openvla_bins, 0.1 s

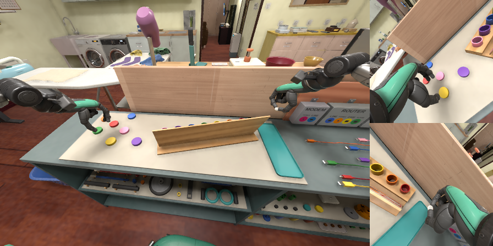R 383 -56 512, 5 78 62, -18 -60 78, 3, tips 18 33 107, 18 58 108, 7 44 64, -10 42 57, -22 41 52. L -336 3 491, 2 73 69, -29 66 -69, 45, tips 15 -17 124, 24 -77 125, 6 -77 125, -10 -40 66, -22 -39 60. Base. Head 12 34. Camera 464, -3 -73 -68

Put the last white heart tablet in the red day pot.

111 124 131 128 132 132 0 128 128 128 128 128 128 128 129 127 128 128 128 128 128 128 128 128 128 128 128 128 120 128 128 128 128 128 128 128 128 128 128 128 128 128 128 128 128 128 128 128 128
